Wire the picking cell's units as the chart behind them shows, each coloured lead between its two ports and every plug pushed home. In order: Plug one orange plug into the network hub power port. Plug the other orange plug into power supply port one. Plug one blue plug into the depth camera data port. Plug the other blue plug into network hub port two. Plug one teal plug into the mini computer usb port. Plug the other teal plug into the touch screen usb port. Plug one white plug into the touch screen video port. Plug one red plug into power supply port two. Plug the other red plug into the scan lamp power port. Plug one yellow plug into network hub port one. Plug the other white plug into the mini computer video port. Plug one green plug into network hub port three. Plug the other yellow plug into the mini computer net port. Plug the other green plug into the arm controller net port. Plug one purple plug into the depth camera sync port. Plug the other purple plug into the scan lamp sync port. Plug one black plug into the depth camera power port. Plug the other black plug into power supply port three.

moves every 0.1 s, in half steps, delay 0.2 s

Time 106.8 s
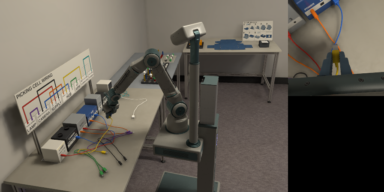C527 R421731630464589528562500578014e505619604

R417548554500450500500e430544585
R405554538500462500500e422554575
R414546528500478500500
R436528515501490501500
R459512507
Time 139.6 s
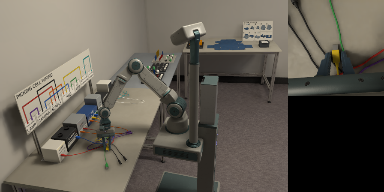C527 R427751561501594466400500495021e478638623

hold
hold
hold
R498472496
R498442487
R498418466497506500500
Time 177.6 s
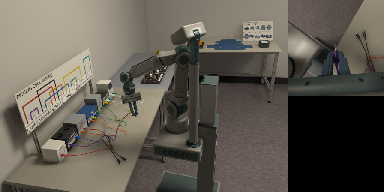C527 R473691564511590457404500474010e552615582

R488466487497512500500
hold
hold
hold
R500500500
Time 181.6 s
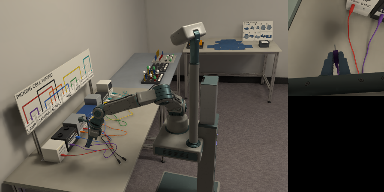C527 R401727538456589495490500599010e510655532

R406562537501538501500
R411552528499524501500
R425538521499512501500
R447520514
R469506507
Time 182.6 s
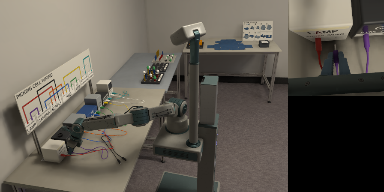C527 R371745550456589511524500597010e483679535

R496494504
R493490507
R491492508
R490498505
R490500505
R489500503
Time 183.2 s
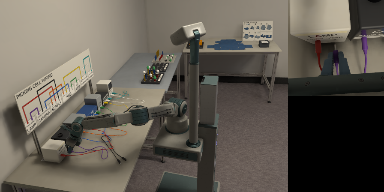C527 R370743551456589511524500597010e482679536

R490500502
R490500502
R486498504
R481500507
R475498507500500500500
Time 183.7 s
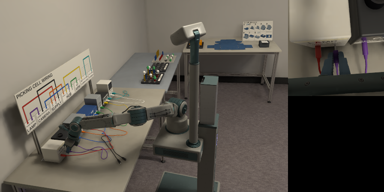C527 R367744552456589511524500597010e480680537

R478498504
R480498504
hold
hold
hold
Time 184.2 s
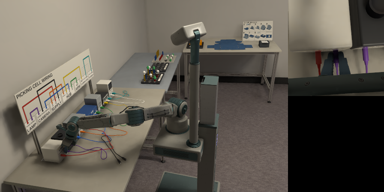C527 R364744553458590511524500597010e476682541

R497498500
R501498499
hold
R503498500
hold
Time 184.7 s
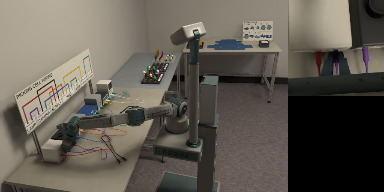C527 R364744553457590511524500597010e477681540

hold
R501498499500500500515
hold
hold
hold
R503496500
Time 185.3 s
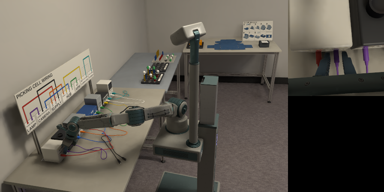C527 R364743552457589511524500597025e477681540

R513478501
R530458497500496500500
R555444490500478500500
R576446484500458500500
R585464482500442500500
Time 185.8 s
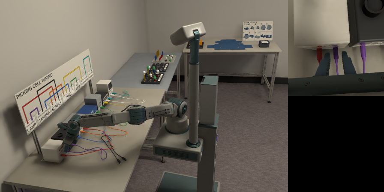C527 R369738552456589509521500598025e484673537

R587482484500434500500
R583492485501430499500
R579494487501430499500
R574496486501430499500
R574496486499430499500
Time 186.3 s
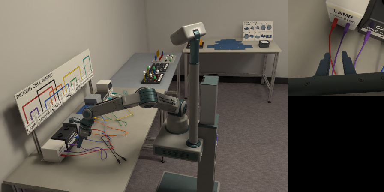C527 R391731547457589485466500594025e499647544

R573494487499428499500
R573494490501428499500
R573496490501430499500e509474529
R573496490501430499500e509486511
R575496491499430499500e509490508
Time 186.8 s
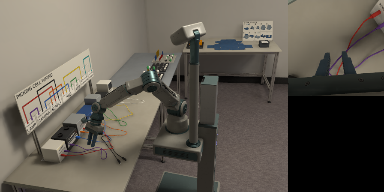C527 R411730543475589462416500554025e502635557

R575494491499430499500e508486515
R578496494501430499500e510490506
R580498494501430499500e514496494
R585506492501430499500
R585516495500430500500
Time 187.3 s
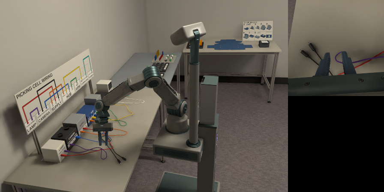C527 R429728541500589455400500499025e504632559

R574538498499434499500
R559558499500440497500
R535562499501460499500
R516548500500480500500e486526474
R504526501e493518481
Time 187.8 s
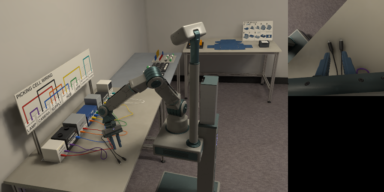C527 R449736540526589463419500442025e505633556

hold
hold
hold
R513518488500494500500
R527538479500486500500
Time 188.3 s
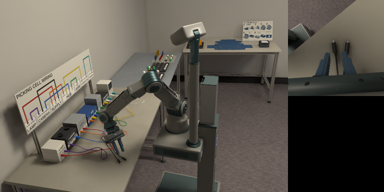C527 R451742540530589465424500435025e503637553

R526546480501488501500
R513540488e497524473
R505524497500498500500e497520479
hold
R500500500
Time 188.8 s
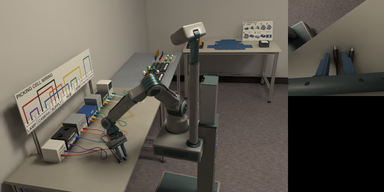C527 R455751536531589468429500430025e503641548

hold
R500500500500500500474
hold
hold
hold
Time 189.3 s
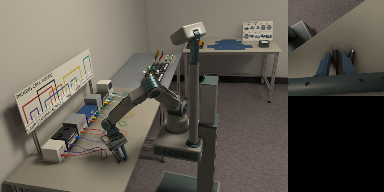C527 R455752536532589468429500429011e503642547

R500496500
R503474497
R508450488500502500500
R522434463500510500500
R535432437500520500500
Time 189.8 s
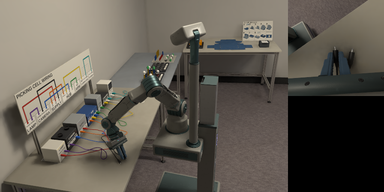C527 R456747535532589468429500430011e506639548

R544436421500530500500
R546438418500536500500
R538426427500538500500
R529410443499540499500e568454550
R514398469499542499500e558452567
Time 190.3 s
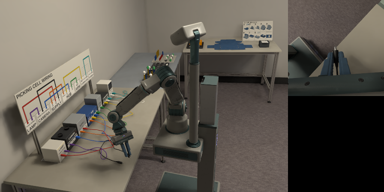C527 R466729516522590461413500451011e526628553

R500390492500544500500
R489388506500542500500
R487388515500540500500
R485390516500536500500
R487396518500532500500
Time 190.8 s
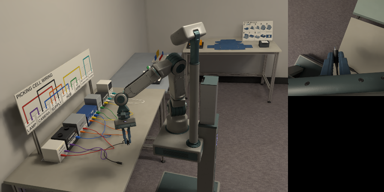C527 R466700514505589455401500488011e539617573

R490416515500524500500
R494440510499516499500
R496468504e498496520
R497490500500502500500e498498509
hold
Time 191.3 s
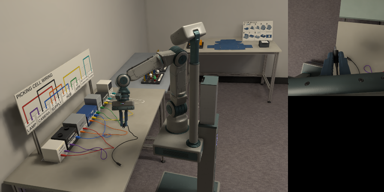C527 R464681517497589454400500507011e541614585

hold
hold
hold
hold
hold
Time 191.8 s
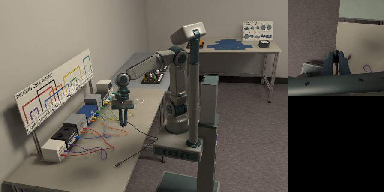C527 R463681517497589455400500507011e541614585

hold
hold
hold
hold
hold
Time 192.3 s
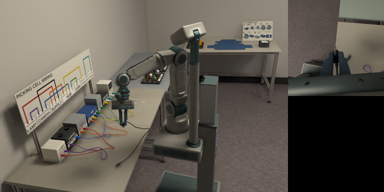C527 R464681517497589455400500507011e541614585

hold
hold
hold
hold
hold
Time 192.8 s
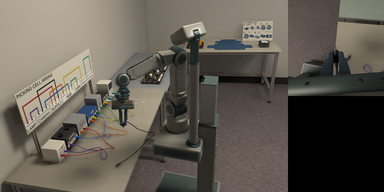C527 R464681517497589455400500507011e541614585

hold
hold
hold
hold
hold
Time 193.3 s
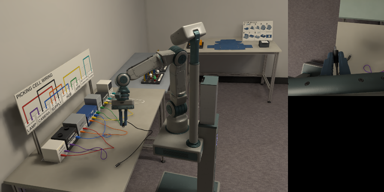C527 R464681517497589455400500507011e541614585

hold
hold
hold
hold
hold
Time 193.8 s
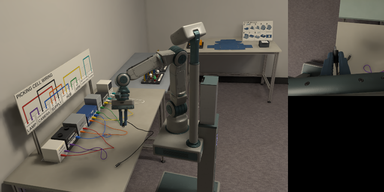C527 R464681517497589455400500507011e541614585

hold
hold
hold
hold
hold
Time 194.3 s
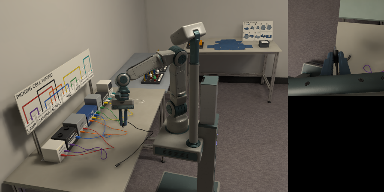C527 R464681517497589455400500507011e541614585

hold
R483506517500506500500
R461514538500516500500
R440522556500528500500
R426526568500536500500
R421528574501542501500
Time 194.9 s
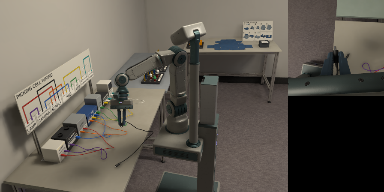C527 R460682520495589455401500512011e540614585

R419530576501546501500
R421534574500550500500
R419540573500552500500
R419544570501554501500
R423550568501556501500e462532431
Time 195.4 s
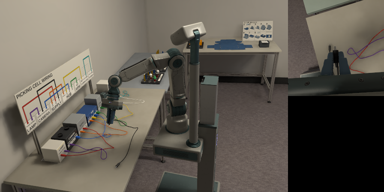C527 R437691541476589461415501553011e534617574

R426556565501556501500e455538428
R428564559499556501500e448544429
R434574551499556501500e445552430
R440584543501556501500e444560431
R444588539501554501500e441566431
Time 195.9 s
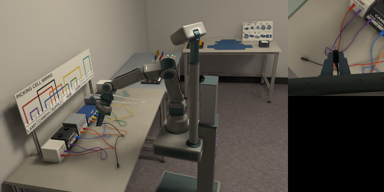C527 R417706558461589478452501588011e521628556

R445590534501552501500e438574434
R440586532500550500500e433582443
R432580528499548501500e428590452
R422572527499542501500
R416562525501536501500
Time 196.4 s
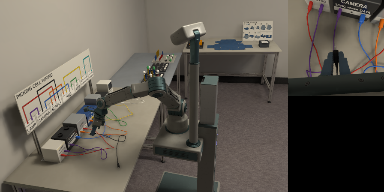C527 R401729569455589500499500600011e503648540

R416554522501526501500
R422544519500514500500
R439526515
R458510508499500501500
R480500501
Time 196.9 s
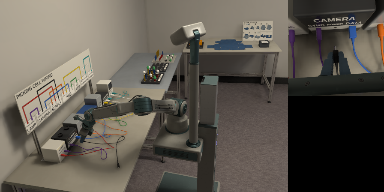C527 R382743575457589511524499597011e487666539

hold
hold
hold
hold
R496494504
R493490507
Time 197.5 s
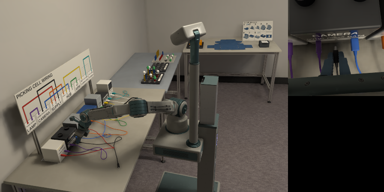C527 R376745576456589511524500597011e482669541

R491492508
R490498505
R490500502
R490500502
R492500503
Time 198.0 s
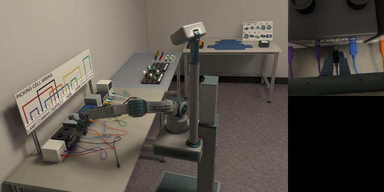C527 R374744577456589511524500597011e480669542

R492500503
R487500502
R483500504
R479500505
R476500506
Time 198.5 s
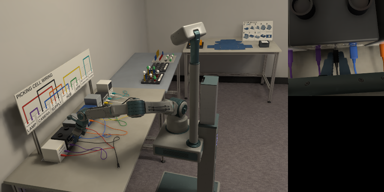C527 R372744578457590511524500597011e478671544

R478500504
R485500502
hold
hold
R494498500
R501498499
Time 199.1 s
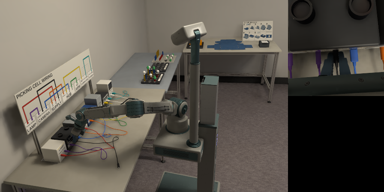C527 R371744578458590510524500597011e477672545

hold
hold
R501498501
hold
R501498499500500500515
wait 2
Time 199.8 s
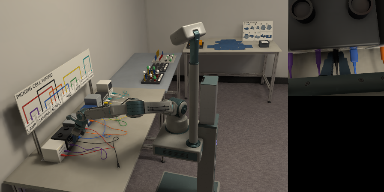C527 R371744578456589511524500597011e478671544

hold
R507488501
R520466496
R543448479500490500500
R568444459500470500500
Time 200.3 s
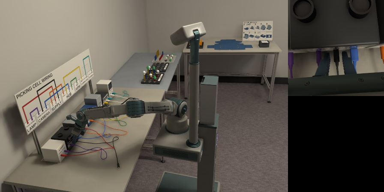C527 R371743578456589511524500597026e478670544

R586454445500450500500
R591472437500436500500
R590488432501430499500
R584494433501428499500
R580496437500428500500
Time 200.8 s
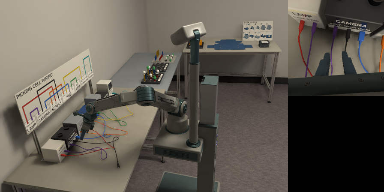C527 R392731565455589493485500599026e499646546

R579496442499428499500
R580494443500428497500
R580494443501428499500
R580494443501428499500
R582494444500428497500
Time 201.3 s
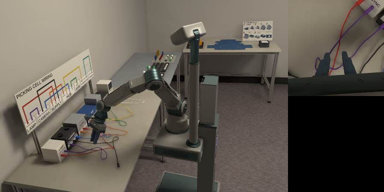C527 R411730550466589469432500573026e506634555

R586496443499428499500e519488506
R590502441500428500500e524496492
R586522443500432500500e515512474
R575550452501436499500e500530455
R553566467500452497500e491544441
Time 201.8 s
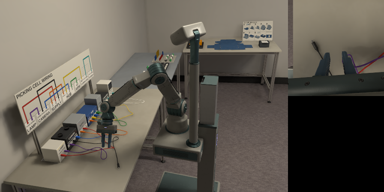C527 R434729534492589455401499516026e512629559

R529560483499472499500e487542451
R510540495500488500500
R501518501
hold
hold
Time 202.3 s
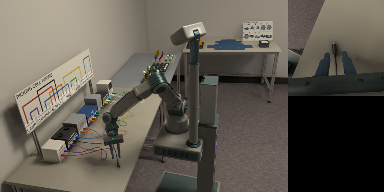C527 R446742527510589456402500479026e511638547

hold
R507518483
R515538468e502526467
R512548471e502538456
R505542486499500501500e497536465
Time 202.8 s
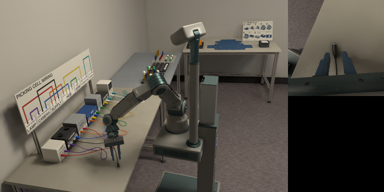C527 R447746524510589456402500479026e511640544

R501526496
hold
hold
R500502500500500500474
hold
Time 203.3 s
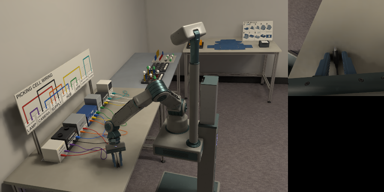C527 R448752522509589456402500479026e511645540

R499502499500500500500
R499502499
R499498499
R499476501500502500500
R499446507500506500500
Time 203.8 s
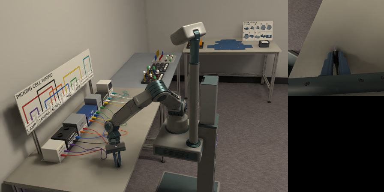C527 R448752522510589456402500479011e510645540

R498420533500520500500
R494412561500534500500
R490422590500546500500
R487438608500552500500
R484450617500558500500
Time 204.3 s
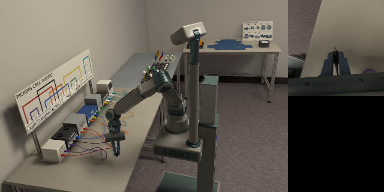C527 R446734533499589454400500502011e519632550

R483452621500562500500
R480456624500564500500
R476462626500566500500
R468472627501568499500
R459480627503570500500
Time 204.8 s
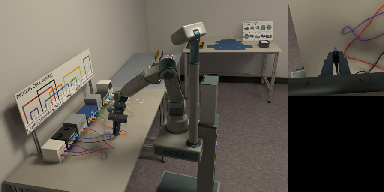C527 R442721565475589461417501555011e526623563

R448496625503570500500
R439512620501570501500e433532473
R429530610501568501500e409548467
R422544600501564501500e396560469
R413554589500560500500
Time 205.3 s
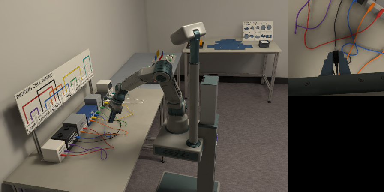C527 R427722597457589484466501594011e514628558

R408558579500558500500
R402562562501552501500
R399562547501546501500
R403558534501532501500
R411550525500518500500
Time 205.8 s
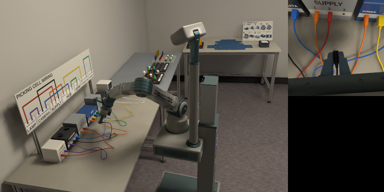C527 R406735615455589505511500599011e490645554

R433532515500508500500
R455516508
R477504501
hold
hold
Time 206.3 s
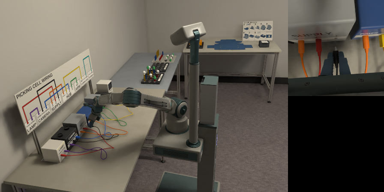C527 R388744621457589511524500597011e473661557

hold
hold
R496498504
R493494507
R491496508
R490498505
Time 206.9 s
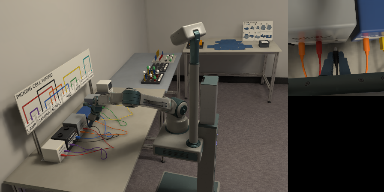C527 R387744621456589511524500597011e472662558

R490500505
R492500503
R492500503
R490500502
R487500502
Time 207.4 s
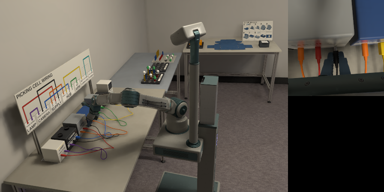C527 R385744623456589511524500597011e471663559

R483500504
R480500504
R476500506
R478500504
hold
